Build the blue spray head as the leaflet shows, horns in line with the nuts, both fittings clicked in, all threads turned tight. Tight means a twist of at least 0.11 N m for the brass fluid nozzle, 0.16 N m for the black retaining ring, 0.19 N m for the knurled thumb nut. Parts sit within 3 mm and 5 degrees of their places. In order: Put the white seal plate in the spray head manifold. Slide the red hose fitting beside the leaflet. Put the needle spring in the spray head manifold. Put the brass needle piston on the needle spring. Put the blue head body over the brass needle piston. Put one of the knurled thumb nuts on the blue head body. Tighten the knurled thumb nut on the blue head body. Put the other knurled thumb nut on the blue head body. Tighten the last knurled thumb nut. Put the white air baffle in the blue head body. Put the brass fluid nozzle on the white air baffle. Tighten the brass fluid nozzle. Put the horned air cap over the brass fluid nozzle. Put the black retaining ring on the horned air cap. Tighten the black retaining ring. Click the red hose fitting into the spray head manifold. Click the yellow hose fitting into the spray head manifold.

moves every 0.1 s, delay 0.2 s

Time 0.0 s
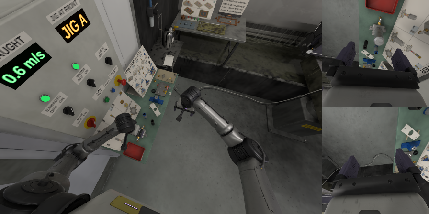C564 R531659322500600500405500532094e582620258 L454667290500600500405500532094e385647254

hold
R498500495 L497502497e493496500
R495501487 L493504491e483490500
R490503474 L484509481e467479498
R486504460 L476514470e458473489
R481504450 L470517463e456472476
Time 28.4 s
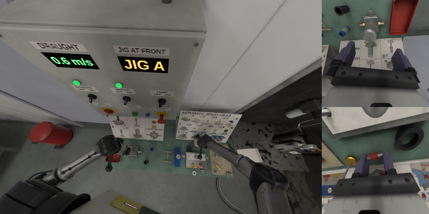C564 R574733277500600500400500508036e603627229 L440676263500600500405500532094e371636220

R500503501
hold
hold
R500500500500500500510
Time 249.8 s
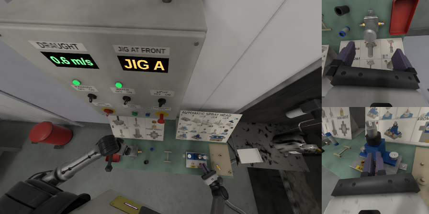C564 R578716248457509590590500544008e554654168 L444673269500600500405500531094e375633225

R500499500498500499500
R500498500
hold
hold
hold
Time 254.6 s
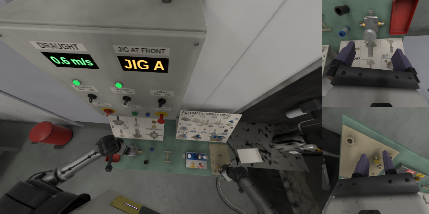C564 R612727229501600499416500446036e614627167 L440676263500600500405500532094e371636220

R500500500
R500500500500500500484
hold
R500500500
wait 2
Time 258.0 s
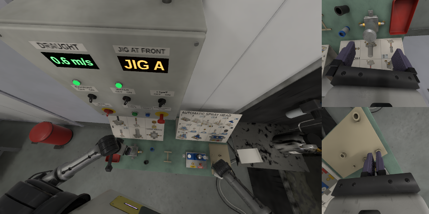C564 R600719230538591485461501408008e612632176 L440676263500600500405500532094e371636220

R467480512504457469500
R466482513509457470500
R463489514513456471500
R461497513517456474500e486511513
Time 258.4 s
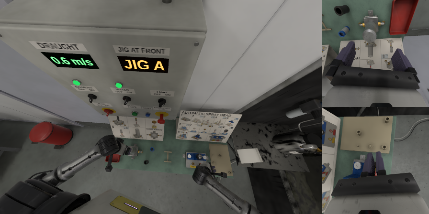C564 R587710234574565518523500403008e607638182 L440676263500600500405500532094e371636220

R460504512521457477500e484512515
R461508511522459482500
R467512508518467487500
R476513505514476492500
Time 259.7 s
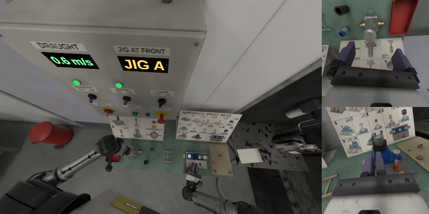C564 R561714242534501594594500466008e593648190 L440676263500600500405500532094e371636220

R500506500
R500506500
R500505499
R500504500
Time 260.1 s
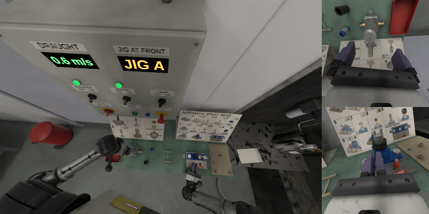C564 R561715242534500594594500466008e592648191 L440676263500600500405500532094e371636220

R500504500
hold
R500501500
R500502500
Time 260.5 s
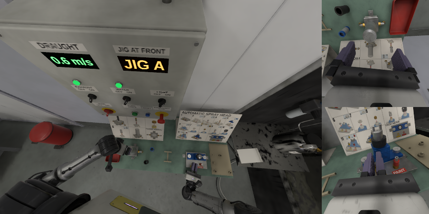C564 R561717242534500594594500466008e590649191 L440676263500600500405500532094e371636220

hold
R500501500
R500501500
R500502500
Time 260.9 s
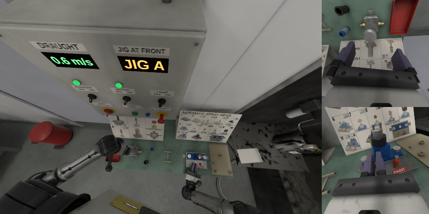C564 R561718242534500594594500466008e589649191 L440676263500600500405500532094e371636220

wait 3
R500503500
R500505500
R500507500
R500508500
R500509500
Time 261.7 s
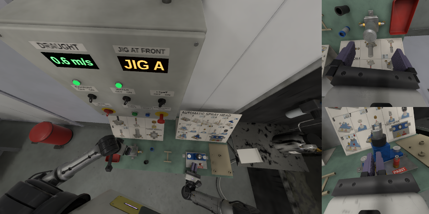C564 R561718242534499594594500466008e589650191 L440676263500600500405500532094e371636220

R500510500498499500500
R499500500499500500500
hold
hold
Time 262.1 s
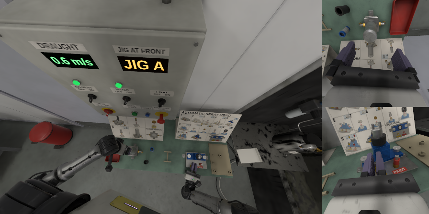C564 R561719242533497594594500467008e587650191 L440676263500600500405500532094e371636220

hold
hold
hold
R500499500498499500500
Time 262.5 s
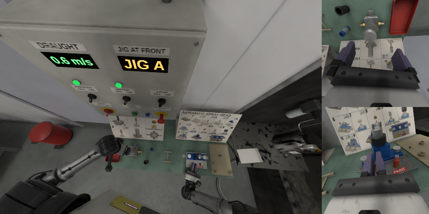C564 R565716249533499594594500467008e593647198 L444673269500600500405500531094e375633225

R500498500
hold
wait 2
R500500500
hold
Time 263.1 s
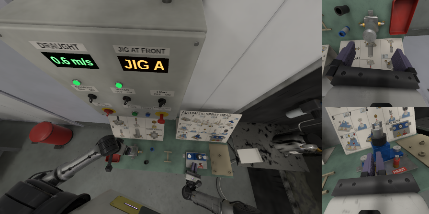C564 R561718242533500594594499467008e589649190 L440675263500600500405500532094e371636220

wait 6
R500500500500500500510
hold
hold
hold
hold
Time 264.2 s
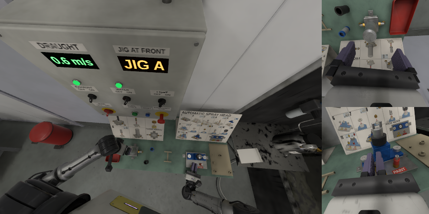C564 R561718242533500594594499467008e589650190 L440676263500600500405500532094e371636220

hold
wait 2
R500494500
R500488500
R501481497498500501500
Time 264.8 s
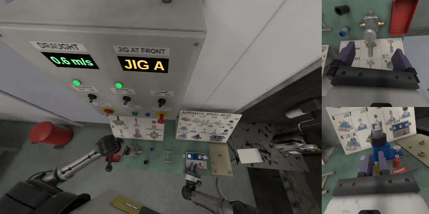C564 R561718242533500594594499467018e589650190 L440676263500600500405500532094e371636220

R501477493495500502500
R501477485488500504500
R501479478482500506500
R501481473479500508500
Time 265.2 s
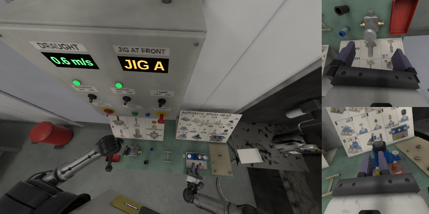C564 R561710240533506594594500467018e596646189 L440676263500600500405500532094e371636220

R501482471477500508500e531473487
R500482470477500508500e528472488
R501483472479500508500e524474488
R501488478484500506500
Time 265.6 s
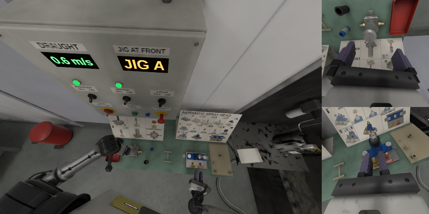C564 R561702229531539587594500467018e610635182 L440676263500600500405500532094e371636220

R500492486489500504500
R499496494
hold
R500500500500500500500
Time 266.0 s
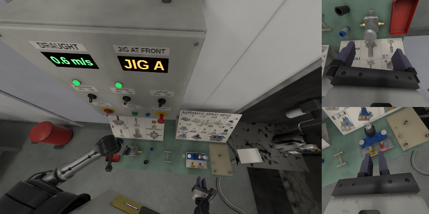C564 R561697221527559576594500467018e617626178 L440676263500600500405500532094e371636220

hold
hold
hold
hold
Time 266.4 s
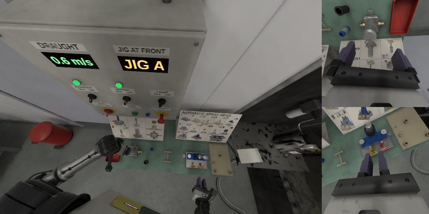C564 R561697221527559576594500467018e618626178 L440676263500600500405500532094e371636220

hold
hold
hold
hold
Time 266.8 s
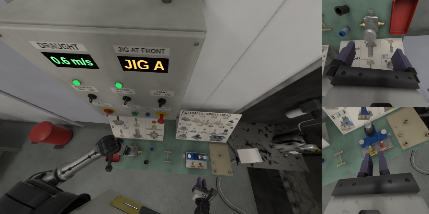C564 R561697221527559576594500467018e618626178 L440676263500600500405500532094e371636220

hold
hold
hold
hold
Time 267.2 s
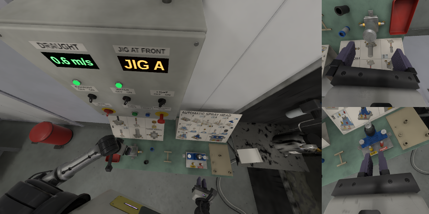C564 R561697221527559576594500467018e618626178 L440676263500600500405500532094e371636220

done
